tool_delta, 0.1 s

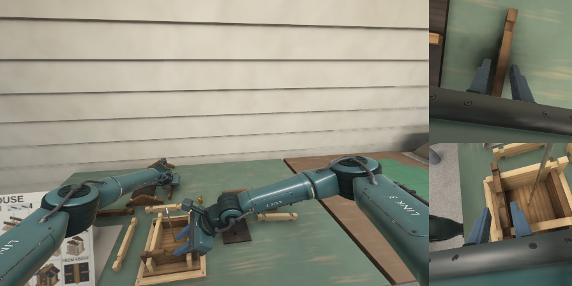R -107 481 226, -71 70 -8, -11 1 99, 32. L -227 577 557, -2 86 50, 100 0 4, 32. Base. Head -7 30. Camera 602, 0 49 87, 100 0 0

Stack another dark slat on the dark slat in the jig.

R502500498500500500500 L499499502500500500500 B500500500
